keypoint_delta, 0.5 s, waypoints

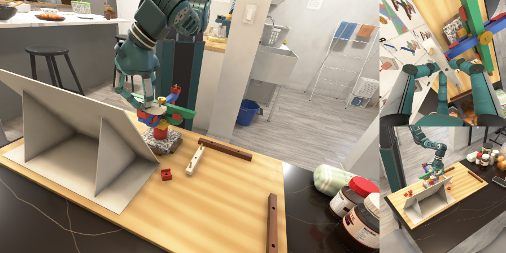R -101 232 453, 5 100 7, 99 -6 11, 16, tips 0 -14 149, 20 11 152, -11 6 149. Base. Camera 444, 6 54 84, 99 -12 0

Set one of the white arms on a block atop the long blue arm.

R501505500514498502485500499t500504498i483491492m508495495 B501500500
